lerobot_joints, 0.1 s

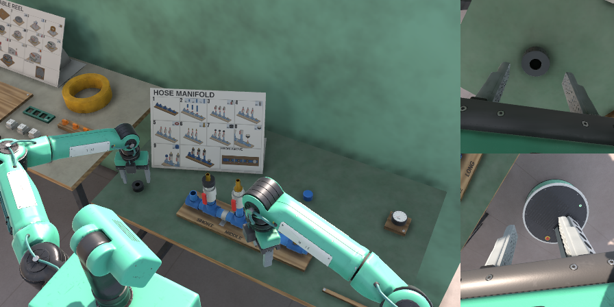R joints 122 53 -84 130 -54 101 -57, 362 -201 336, 0 0 -100, -67 -75 0, 57. L joints 103 60 -118 94 -84 74 -119, 595 422 53, -1 0 -100, 49 -87 -1, 72. Torso joints 546. Base. Camera -299 -540 1443, 59 37 -71, 49 -87 -5
{"right_j1.pos": 121.7, "right_j2.pos": 53.0, "right_j3.pos": -83.7, "right_j4.pos": 129.6, "right_j5.pos": -54.5, "right_j6.pos": 100.8, "right_j7.pos": -57.0, "right_grip.pos": 52, "left_j1.pos": 103.2, "left_j2.pos": 60.3, "left_j3.pos": -117.7, "left_j4.pos": 94.1, "left_j5.pos": -84.5, "left_j6.pos": 74.0, "left_j7.pos": -119.1, "left_grip.pos": 65, "t1.pos": 546.5, "forward.pos": 0.0, "left.pos": 0.0, "turn_left.pos": 0.0}

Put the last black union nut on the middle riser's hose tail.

{"right_j1.pos": 121.7, "right_j2.pos": 53.0, "right_j3.pos": -83.6, "right_j4.pos": 129.7, "right_j5.pos": -54.4, "right_j6.pos": 100.8, "right_j7.pos": -57.0, "right_grip.pos": 52, "left_j1.pos": 102.9, "left_j2.pos": 60.4, "left_j3.pos": -117.7, "left_j4.pos": 93.8, "left_j5.pos": -84.9, "left_j6.pos": 73.6, "left_j7.pos": -119.3, "left_grip.pos": 65, "t1.pos": 546.5, "forward.pos": 0.0, "left.pos": 0.1, "turn_left.pos": 0.0}
